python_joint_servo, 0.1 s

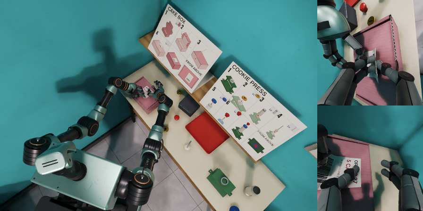R joints 40 -5 49 44 -49 6, 757 -55 926, 61 59 -53, 79 -50 35, 50, tips 0 -34 145, 12 33 147, -12 33 147. L joints 40 -11 57 29 -77 -42, 677 -5 933, 27 -62 -74, -59 49 -63, 0, tips 0 20 143, 12 4 144, -12 6 144. Torso joints 765. Base. Camera 45 -314 2238, 40 12 -91, 32 -95 2
right.servo_j([0.691, -0.081, 0.858, 0.763, -0.856, 0.099])
right.gripper.move(0.050)
right.move_thumb(0.000, -0.034, 0.145)
right.move_index(0.012, 0.033, 0.147)
right.move_middle(-0.012, 0.033, 0.147)
left.servo_j([0.702, -0.190, 0.999, 0.502, -1.338, -0.734])
left.gripper.move(0.000)
left.move_thumb(0.000, 0.020, 0.143)
left.move_index(0.012, 0.004, 0.144)
left.move_middle(-0.012, 0.006, 0.144)
torso.move(0.765)
base.move(0.000, 0.000, 0.000)

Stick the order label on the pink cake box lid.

right.servo_j([0.694, -0.081, 0.846, 0.762, -0.851, 0.093])
right.gripper.move(0.051)
right.move_thumb(0.000, -0.034, 0.146)
left.servo_j([0.707, -0.190, 0.991, 0.503, -1.335, -0.735])
left.gripper.move(0.001)
left.move_thumb(0.000, 0.017, 0.142)
left.move_index(0.012, 0.006, 0.143)
left.move_middle(-0.012, 0.007, 0.143)
